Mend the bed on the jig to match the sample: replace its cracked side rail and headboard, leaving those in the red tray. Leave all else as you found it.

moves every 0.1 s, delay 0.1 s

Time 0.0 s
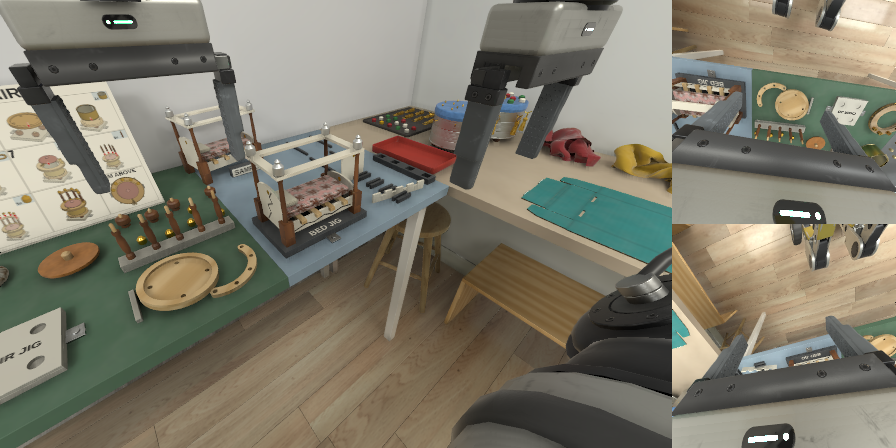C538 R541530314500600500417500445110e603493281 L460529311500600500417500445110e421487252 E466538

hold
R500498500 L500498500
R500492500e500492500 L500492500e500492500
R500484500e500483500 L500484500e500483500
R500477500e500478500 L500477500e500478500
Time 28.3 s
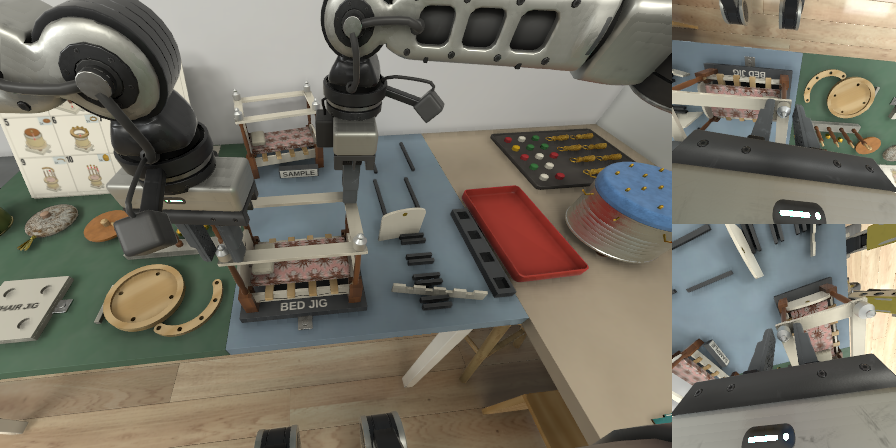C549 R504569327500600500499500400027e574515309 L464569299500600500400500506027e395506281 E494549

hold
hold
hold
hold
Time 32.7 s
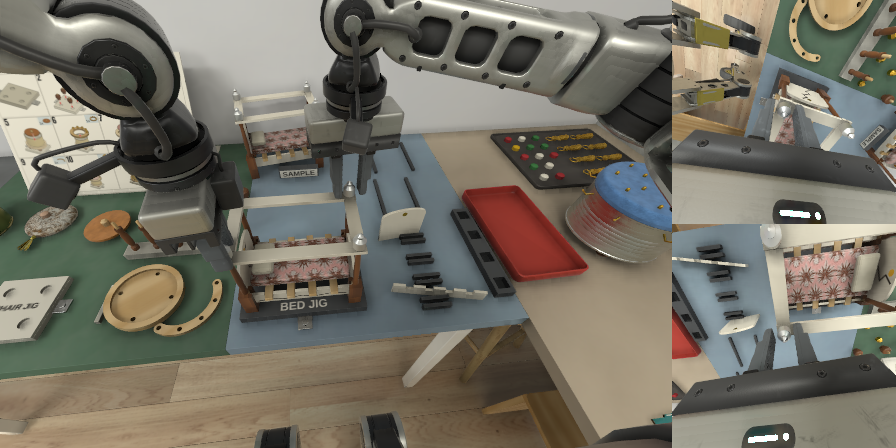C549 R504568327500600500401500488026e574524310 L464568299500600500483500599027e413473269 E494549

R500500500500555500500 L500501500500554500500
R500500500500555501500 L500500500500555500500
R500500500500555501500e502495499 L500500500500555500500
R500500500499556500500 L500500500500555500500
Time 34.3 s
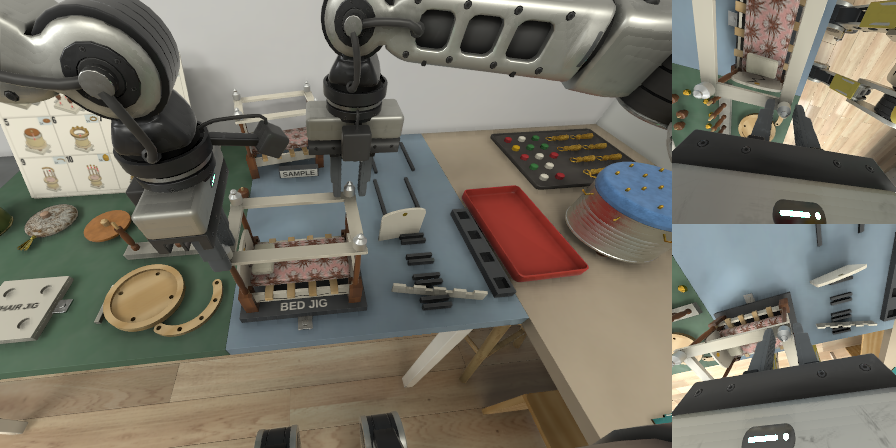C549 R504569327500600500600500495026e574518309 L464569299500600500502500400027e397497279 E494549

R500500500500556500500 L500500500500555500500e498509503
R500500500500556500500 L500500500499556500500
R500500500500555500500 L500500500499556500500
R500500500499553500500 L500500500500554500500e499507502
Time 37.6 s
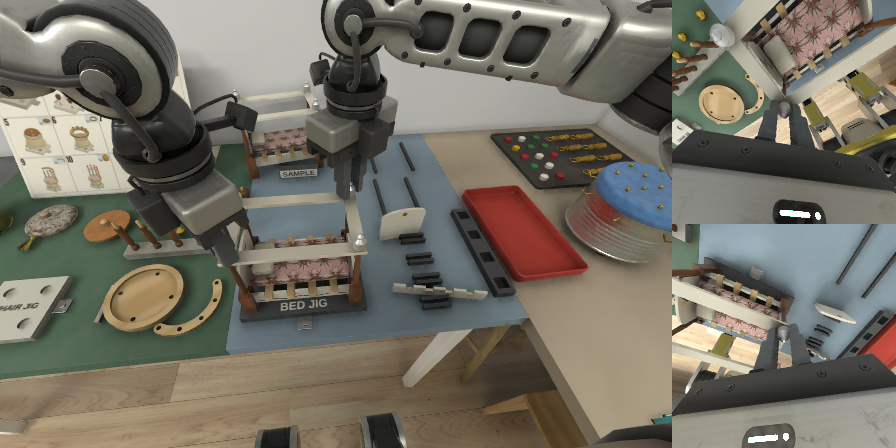C549 R504569327500600500567500574017e574520310 L464569299500600500579500438017e399493277 E494549

R500500500500445500500 L500500500500444501500e508486495
R500500500500444500500 L500500500501444500500
R500500500500444500500 L500500500501445500500
R500500500500445500500e500500500 L500500500500445500500e510484495
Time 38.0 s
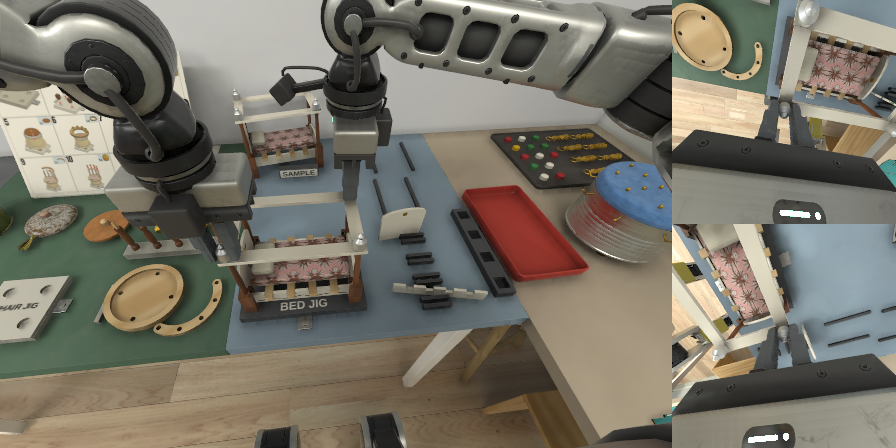C549 R504568327500600500490500600017e574522310 L464568299500600500598500517017e402487275 E494549

R500500500500445500500 L500500500500445500500
R500500500500444500500 L500500500500445501500
R500500500500444500500 L500500500500444500500
R500500500500445500500 L500500500500444500500
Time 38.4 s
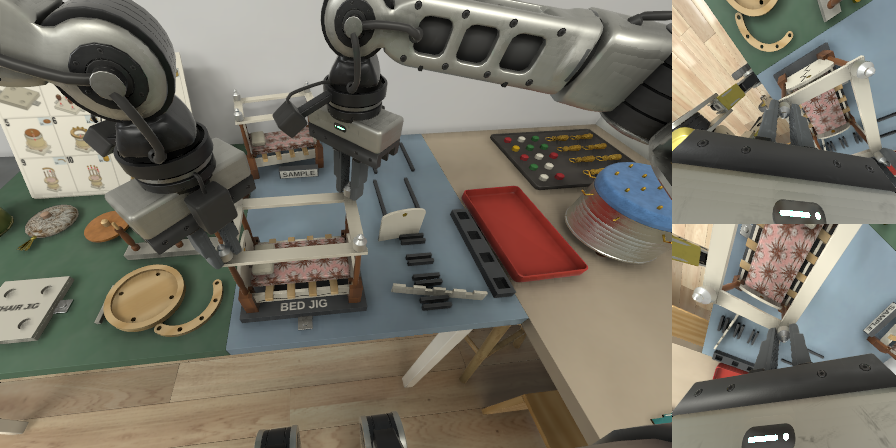C549 R504569327500600500420500559017e574523310 L464569299500600500554500584017e406480272 E494549

R500500500500446500500 L500500500500447500500e517483491
R500500500500450500500 L500500500500457500500
R500500500500458500500 L500500500500470500500
R500500500500475500500 L499500500500485500500
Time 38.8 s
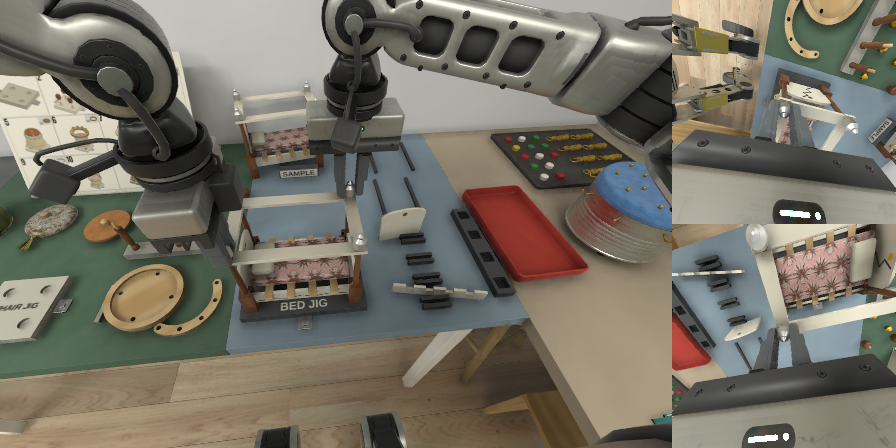C549 R504568327500600500403500476017e574524310 L464568299500600500475500597017e413473268 E494549

hold
L500500500
L500500500500500501500
hold
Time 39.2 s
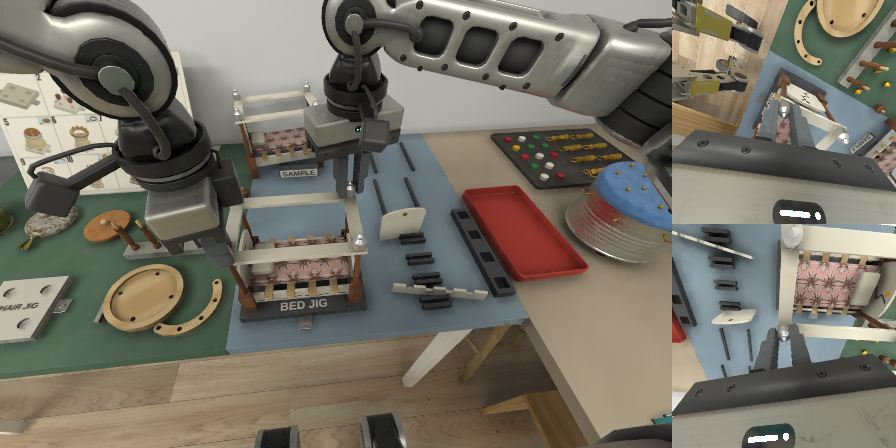C549 R504568327500600500407500462017e574524310 L464568299500600500467500595017e413472268 E494549

hold
R500500500499500500510 L500500500500500500510
hold
hold
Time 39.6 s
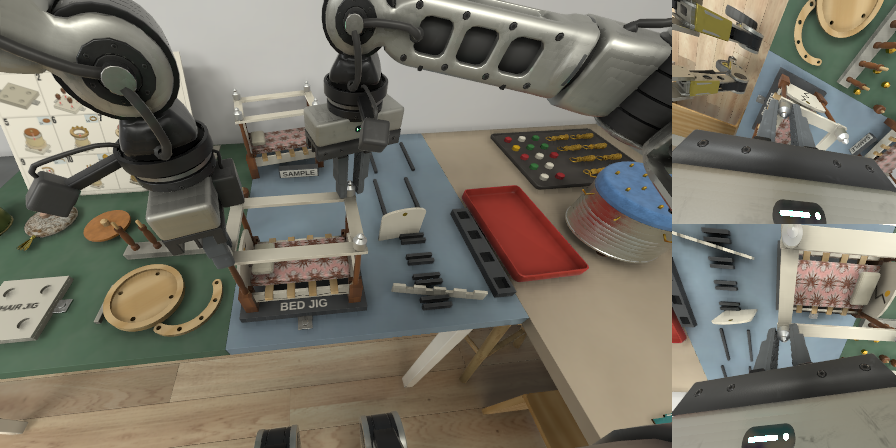C549 R504568327500600500407500463022e574524310 L464568299500600500467500594027e414472268 E494549

hold
R500500500500503500500 L500500500500502500500
R500500500500517500500 L500500500500511500500
R500500500500534500500 L500500500500522500500
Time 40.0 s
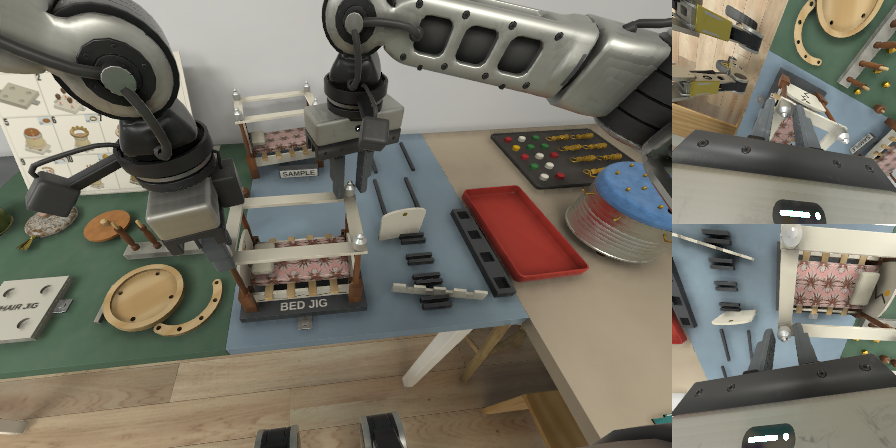C549 R504568327500600499407499464027e574524310 L464568299500600500468500595027e414472268 E494549

R500500500500546500500e499496500 L500500500500537500500
R500500500500552500500 L500500500500549500500
R500500500500555500500 L500500500500554500500
R500500500500556500500 L500500500500555500500
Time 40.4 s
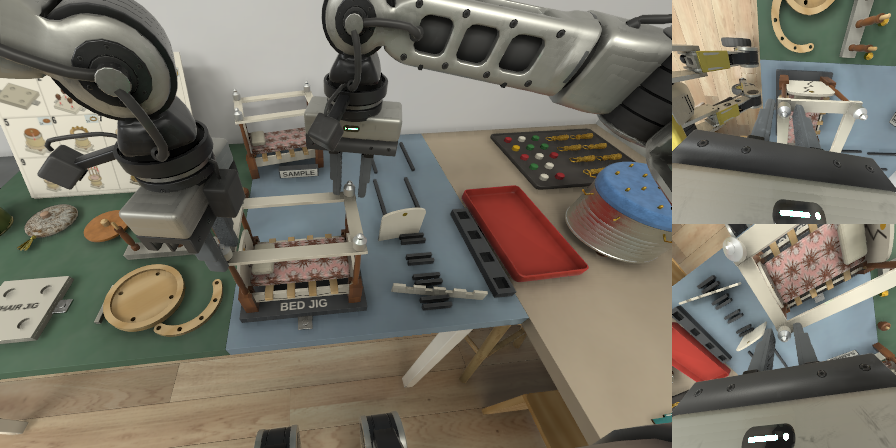C549 R504568327499600500404499526027e574523310 L464568299500600500520500598027e409477271 E494549

R500500500500555500500 L500500500500555500500
R500500500500555500500e499496500 L499500500500555500500
R500500500499556500500 L500500500500556500500
R500500500499556500500 L500500500500556501500
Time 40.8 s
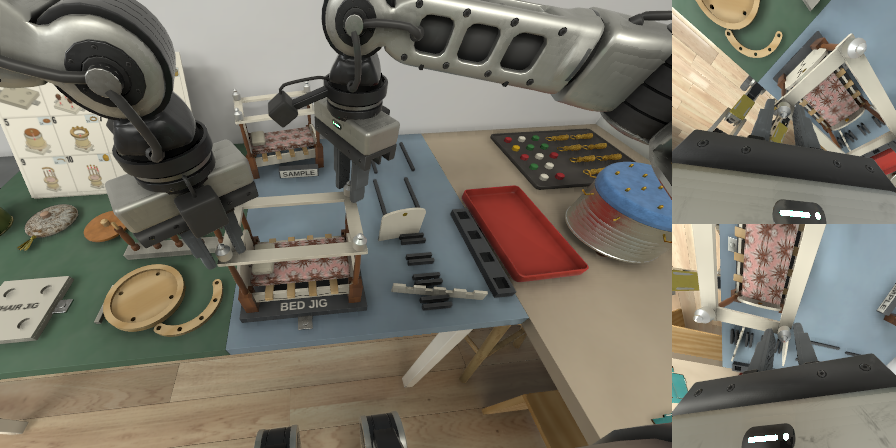C549 R504568327500600500455500589027e574522310 L464569299500600500586500552027e403485274 E494549

R500501500500555500500 L500500500500555501500e495512505
R500500500500555500500 L500500500499555500500
R500500500500556500500e501493499 L500500500499555500500
R500500500500556500500 L500501500500555500500
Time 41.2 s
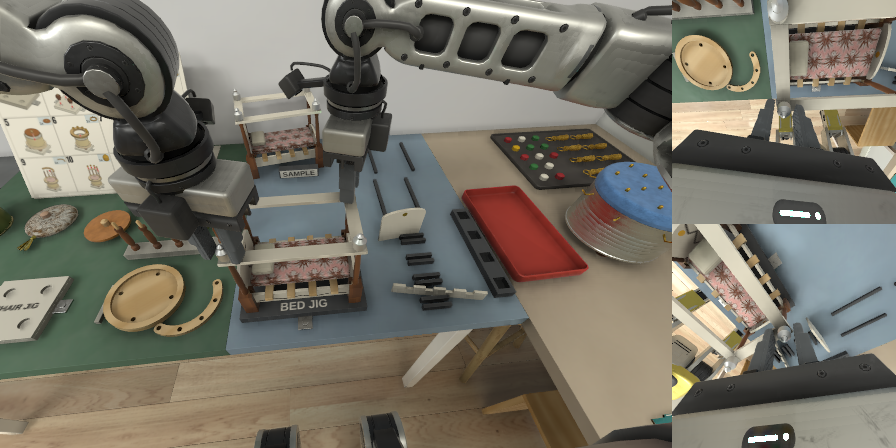C549 R504569327499600500536500593027e574522310 L464568299499600500596501471027e400491276 E494549

R500500500500555500500 L500501500500556500500e495510503
R500500500500555500500 L500500500500556500500
R500500500500556500500 L500499500500555500500
R500500500499556500500 L500500500499555500500e496509503
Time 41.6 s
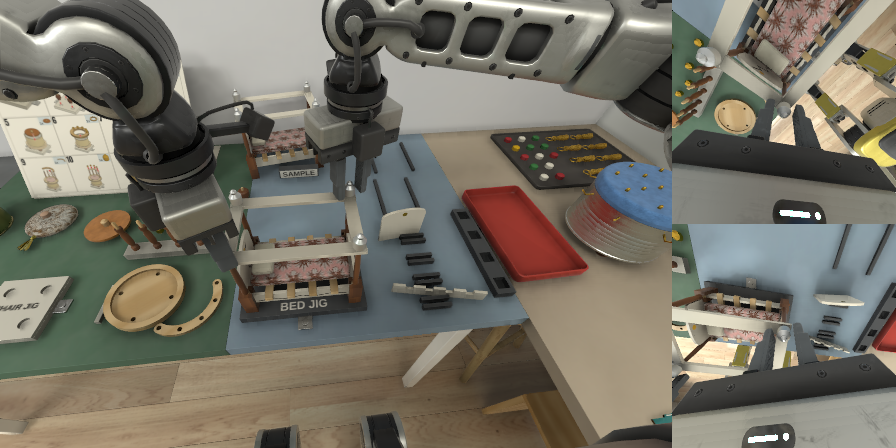C549 R504569327499600500593500536027e574519309 L464568299499600500542501409027e398496278 E494549

R500500500499555500500 L500500500499555500500
R500500500500555500500 L501500500500555500500
R500500500500555500500 L500501500500556500500e497509502
R500499500500556500500 L500500500499556500500
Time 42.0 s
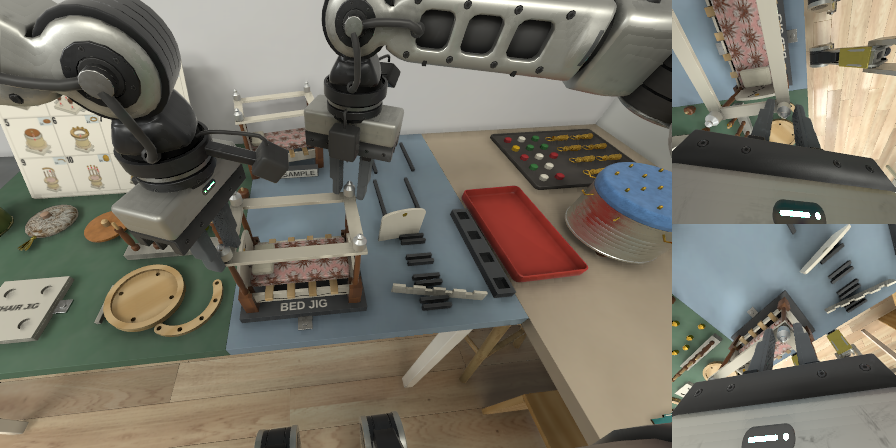C549 R504569327499600500589500455027e574518309 L464569299499600500462500408027e396500279 E494549

R500500500500556500500 L500500500499555500500
R500500500499553500500e499493499 L500500500500554500500e498508502
R500500500499543500500 L500500500500550500500
R500500500500530500500 L500500500500542500500
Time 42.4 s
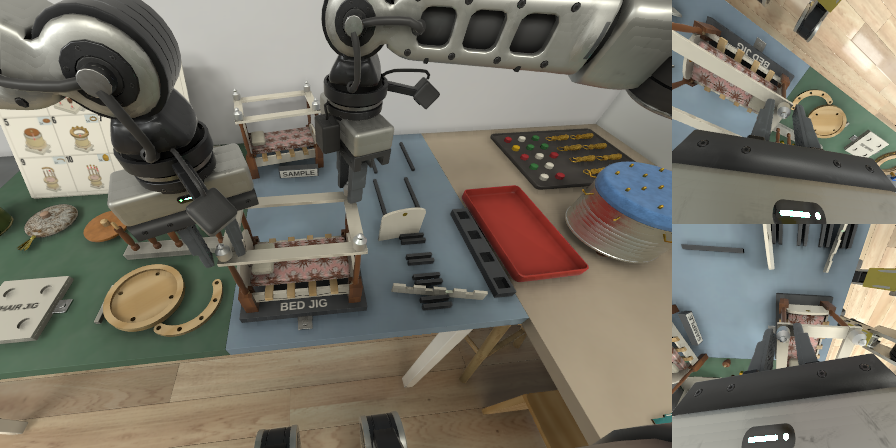C549 R504568327499600500527500404027e574516309 L464568299500600500406500466027e395504280 E494549

R500500500500515500500 L500500500500525500500
R500500500500505500500
hold
R500500500500500500473 L500500500500500500473
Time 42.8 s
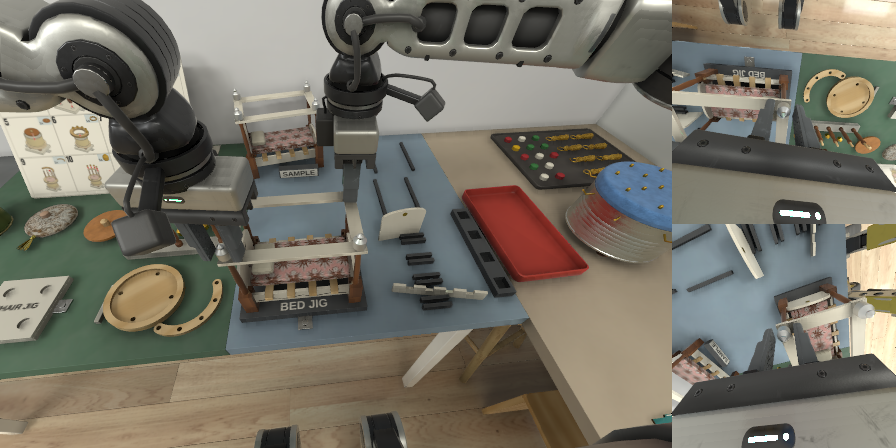C549 R504568327499600500499500400027e574515309 L464568299500600500400500506027e395506281 E494549

hold
hold
hold
R500500500500498500500 L500500500500497500500
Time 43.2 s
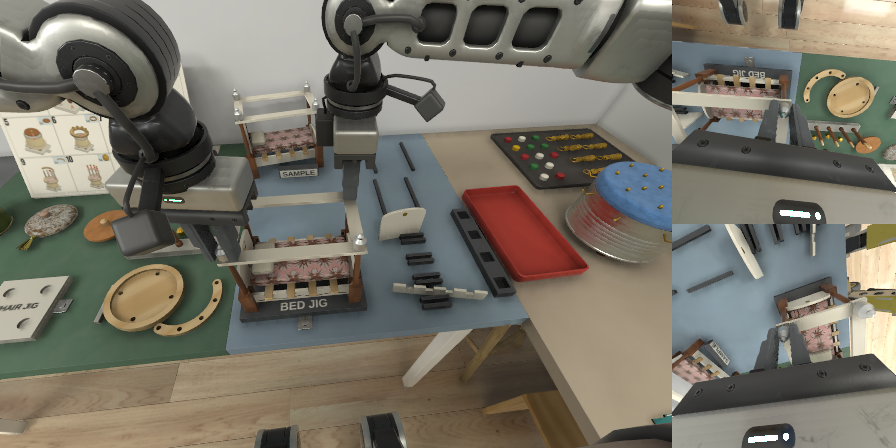C549 R504568327499600500499500400016e574515309 L464568299500600500400500506016e395506281 E494549

R500500500500489500500 L500500500500482500500e502494499
R500500500500477500500 L500500500500466500500
R500500500500463500500 L500500500500454500500
R500500500500451500500 L500500500500448500500e502492498
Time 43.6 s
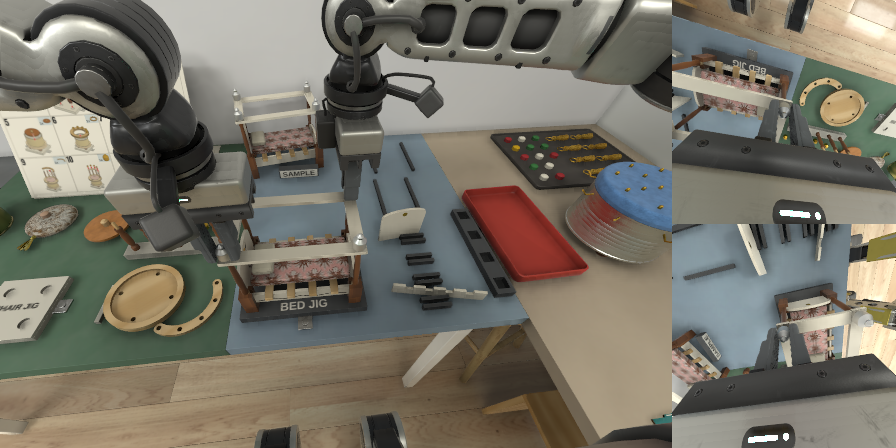C549 R504569327499600500516500401016e574515309 L464568299500600500402500480016e395505281 E494549

R500500500500446500500 L500500500500445500500
R500500500500445500500 L500500500501444500500e502490497
R500500500500445500500 L500500500501444500500
R500500500500444500500 L500500500500445500500e503488496
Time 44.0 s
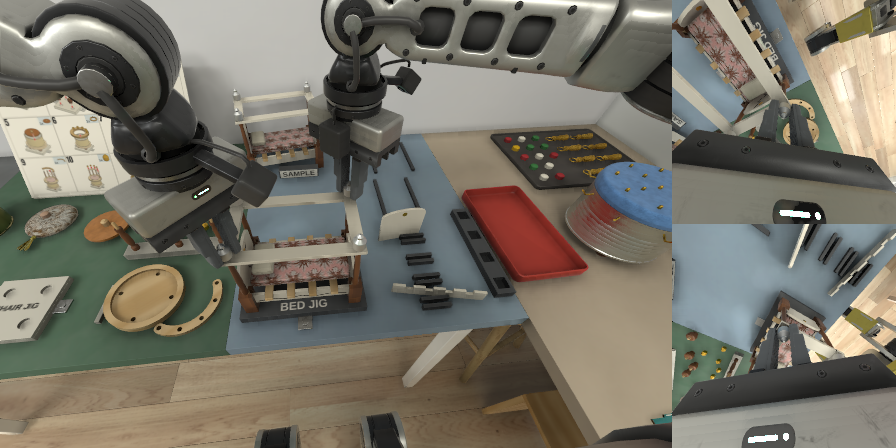C549 R504569327500600500581500441016e574517309 L464569299500600500447500415016e396501280 E494549

R500500500500444500500 L500500500500445500500
R500500500500445500500 L500500500500445500500
R500500500500445500500 L500500500500444500500
R500500500500444501500 L500500500500444500500e505488496
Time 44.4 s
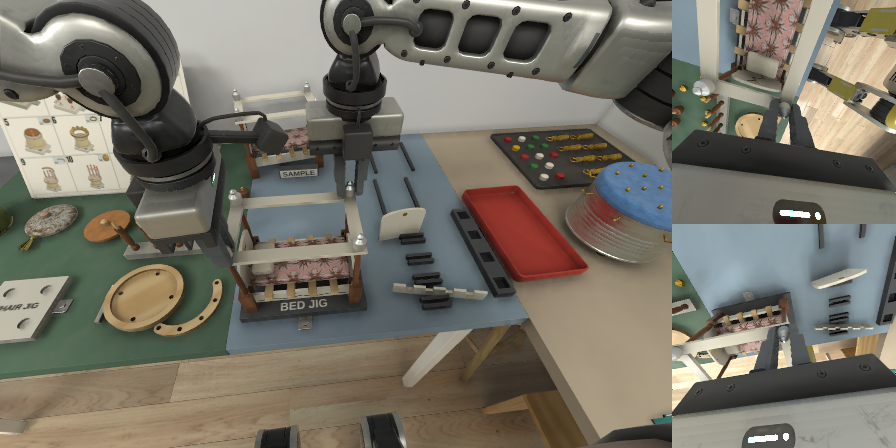C549 R504568327500600500598500520016e574519310 L464568299500600500527500404016e397497278 E494549

R500500500500444501500 L500500500500445500500
R500500500500445500500 L500500500500445500500
R500500500500445500500e500500500 L499500500500445500500e506487496
R500500500500444500500 L500500500500444501500
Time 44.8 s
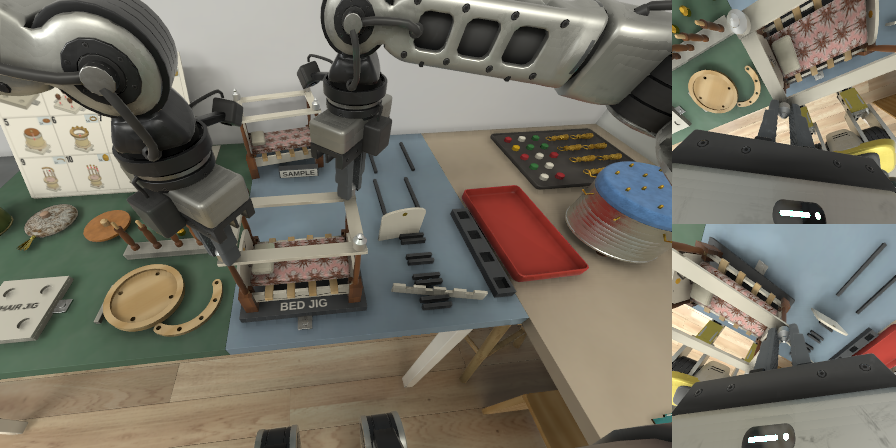C549 R504568327500600500551500586016e574521310 L464568299500600500590500456016e399492276 E494549

R500500500500444501500 L500500500500444501500
R500500500500445501500 L500500500500445500500
R500500500500445500500 L500500500500445500500e510484493
R500500500500444500500 L500500500500445501500
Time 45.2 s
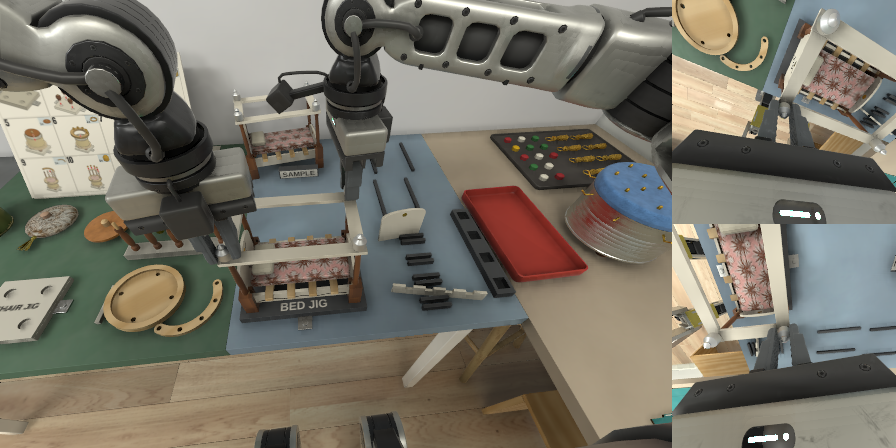C549 R504569327500600500470500595016e574522310 L464569299500600500593500537016e402486275 E494549

R500500500500444500500 L500500500500445501500
R500500500500445500500 L500500500501444500500
R500500499500445500500 L500500500501444500500
R500500500500445500500 L500500500500447500500
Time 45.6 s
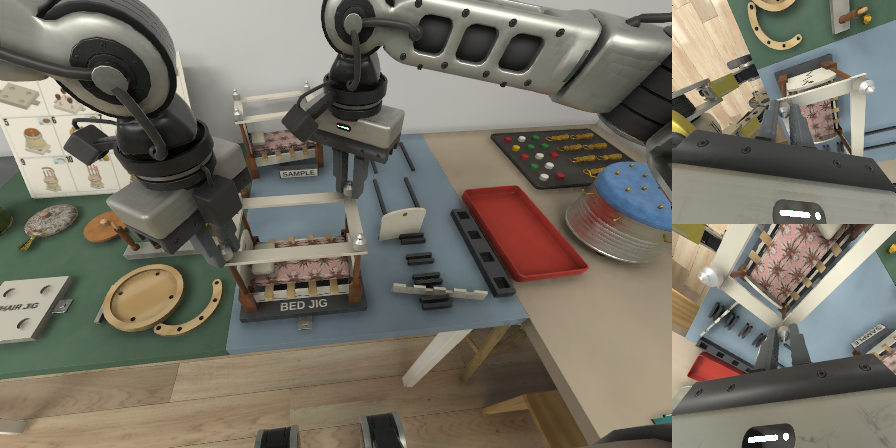C549 R504568327500600500409500542016e574523310 L464568299500600500535500594016e407479271 E494549

R500500500500450500500 L500500500500458500500
R500499500500458500500 L500499500500470500500
R500496500500475500500 L500497500500484500500
R500494500 L500494500
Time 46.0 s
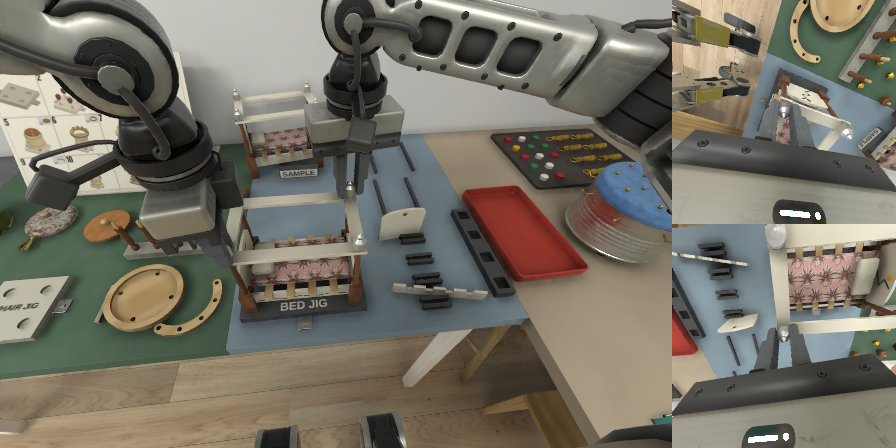C549 R504568327500600500405500469016e574525310 L464568299499600500471500596016e412474269 E494549

hold
R499498500 L500498500
hold
hold
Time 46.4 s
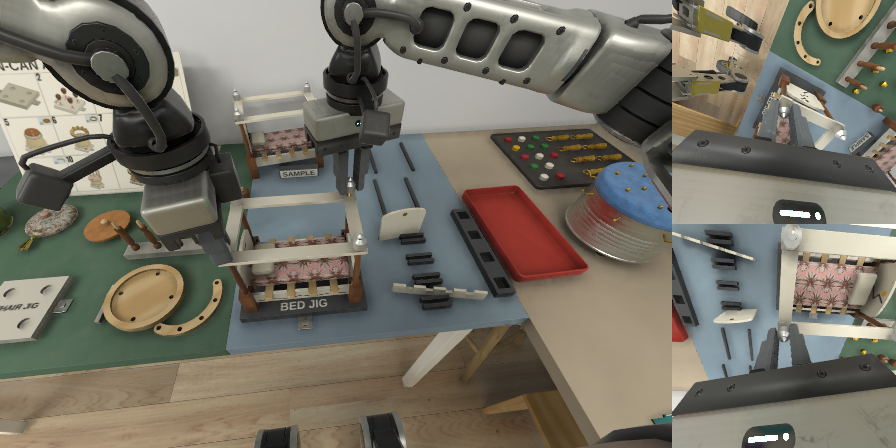C549 R504567327500600499407500462016e573524310 L464567299499600500467500594016e412473268 E494549

R501495500501501500500 L500494500
R502490501501503500500e501491499 L500487501500501500500
R504490505500511500500 L499483505500506500500
R507494508499521500500 L499483511500514500500
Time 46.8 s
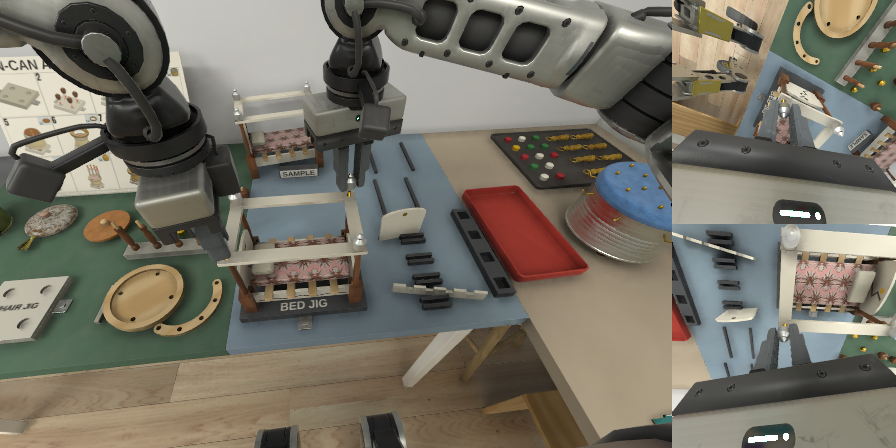C549 R505564327500600501407500464016e573522310 L464564299499600500468500595016e411472266 E494549

R512500513500533500500 L498489521500526500500
R516504517500542500500 L496497529500537500500
R518506519500547500500 L496500535500545500500
R518506519500549500500 L496500538500549500500e498521522
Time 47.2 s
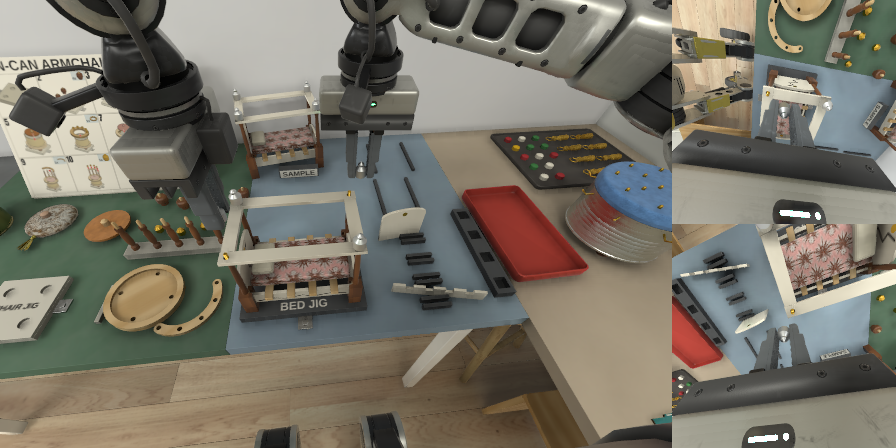C549 R509564333500600500401500510016e576521309 L463559307500600500504500600016e408477270 E494549

R518505519500550500500 L495500539500550500500e501520521
R518505519500550500500 L495501539500551500500e503521521
R518506519501550500500 L495501539500550500500
R518506519501551500500 L496503537501548500500
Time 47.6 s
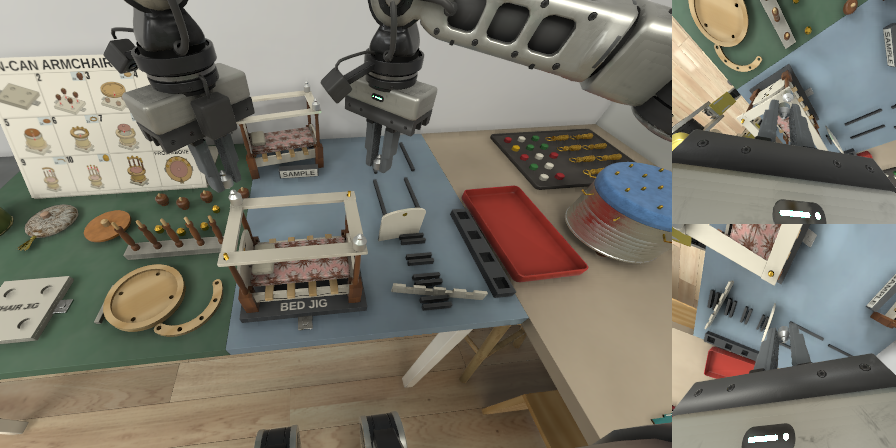C549 R517566341500600500434500575016e580522308 L461559324500600499571501570016e408487280 E494549

R518505519500551500500 L496512531501541500500
R517505519500550500500 L497523524501532500500
R517506519500550500500 L498537515501519500500
R518506519500550500500 L500547506500509500500
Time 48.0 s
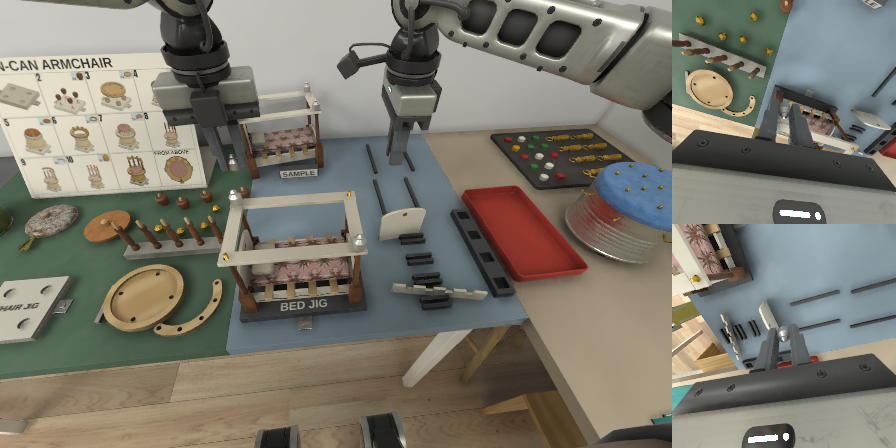C549 R525569349500600500505500600016e583523307 L460565338500600500599500517016e410497287 E494549

R518506519500550500500 L500552501
R517507518500549500500e502499499 L500552500e503521509
R515514515501547500500 L500552500e505521509
R512524512501543500500 L500550500
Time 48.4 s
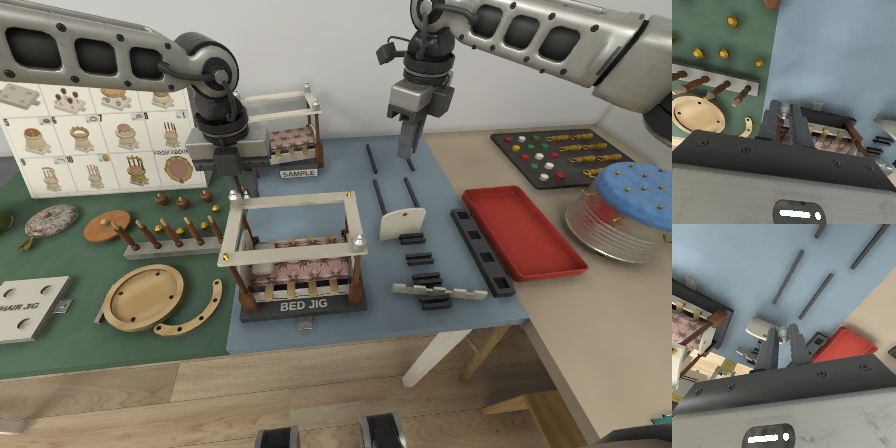C549 R533572357500600500572501569016e584524306 L460586340500600499600500509016e412507292 E494549

R507537507500536500500 L500543500
R502546504500530500500 L499534500
R500550501500521500500 L500523500
R500549500500512500500 L500513500
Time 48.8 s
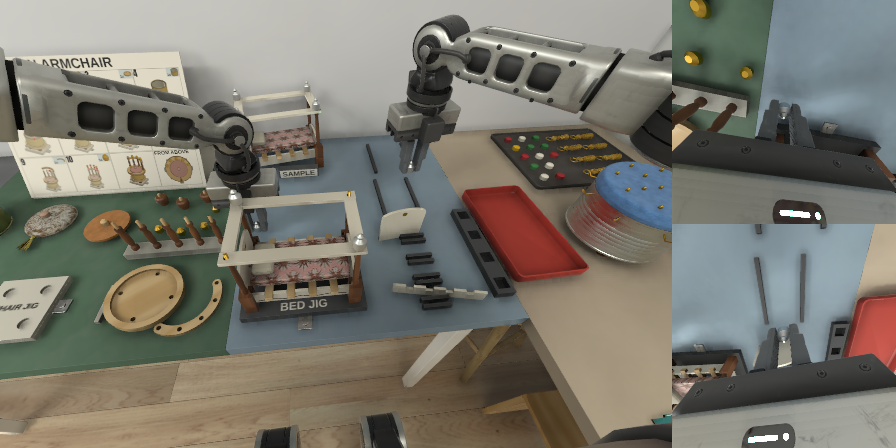C549 R537587361500600500598500520016e584530306 L460605340500600499600500509016e414516296 E494549

R500543499 L500506500
R500533500501501500500
R500522500
R500514500500500500500
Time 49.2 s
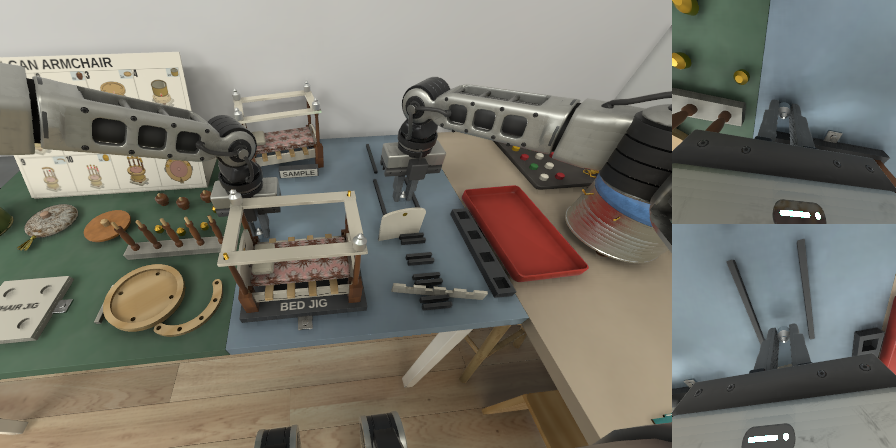C549 R537605361500600500600500509016e583539306 L460609340500600500600500509016e414519296 E494549

R499506500
hold
R500500500
hold
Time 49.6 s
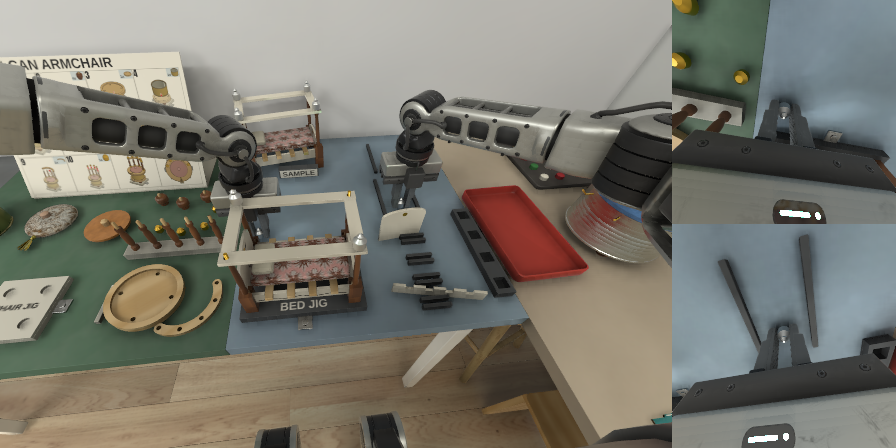C549 R537609361500600500600500509016e582540306 L460609340500600500600500509016e414519296 E494549

R500500500500500500514 L500500500500500500514
hold
hold
hold
